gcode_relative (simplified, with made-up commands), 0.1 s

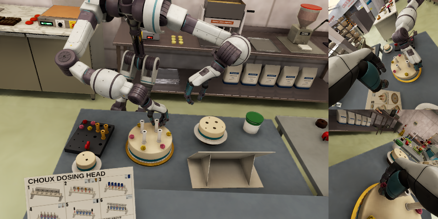R 435 361 105, 0 0 -100, -57 82 0, 15, tips 22 41 152, 30 75 154, 5 76 154. L 491 561 375, 0 0 -100, -71 71 0, 28, tips 21 -34 153, 30 -82 155, 6 -82 155. Base. Camera 1443 705 1021, -76 -23 -61, -35 93 8

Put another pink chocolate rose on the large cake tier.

T1 G91 G1 X0.0 Y0.0 Z2.9 A0.0 B0.0 C0.0 S0.0
T1 M100 (thumb) -1.0 -8.0 2.9
T1 M100 (index) 0.3 3.9 1.4
T1 M100 (middle) 0.2 2.6 1.0
T2 G91 G1 X0.0 Y0.0 Z0.0 A0.0 B0.0 C0.0 S28.1
